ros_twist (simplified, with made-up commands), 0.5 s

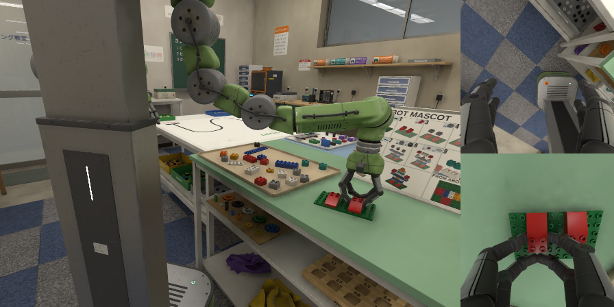R 98 -695 29, 0 0 -100, 34 94 0, 25, tips 18 -20 146, 18 21 146, -18 5 141, -18 -5 141. L 396 230 157, 0 0 -100, 0 -100 0, 126, tips 18 74 147, 18 -74 147, -18 -74 147, -18 74 147. Base. Camera -630 -495 369, 92 25 -30, 27 -96 1

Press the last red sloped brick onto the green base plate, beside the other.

right_twist: {linear: {x: -0.008, y: 0.012, z: -0.034}, angular: {x: 0.02, y: 0.00, z: 0.00}}
right_gripper: {position: 0.010}
right_thumb: {thumb_x: 0.000, thumb_y: 0.000, thumb_z: 0.000}
right_index: {index_x: 0.000, index_y: 0.000, index_z: 0.000}
right_middle: {middle_x: 0.000, middle_y: 0.000, middle_z: 0.000}
right_ring: {ring_x: 0.000, ring_y: 0.000, ring_z: 0.000}
left_twist: {linear: {x: 0.000, y: 0.002, z: -0.001}, angular: {x: 0.00, y: 0.00, z: 0.00}}
left_gripper: {position: 0.126}
left_thumb: {thumb_x: 0.000, thumb_y: 0.000, thumb_z: 0.000}
left_index: {index_x: 0.000, index_y: 0.000, index_z: 0.000}
left_middle: {middle_x: 0.000, middle_y: 0.000, middle_z: 0.000}
left_ring: {ring_x: 0.000, ring_y: 0.000, ring_z: 0.000}
cmd_vel: {linear: {x: 0.000, y: 0.000}, angular: {z: 0.000}}
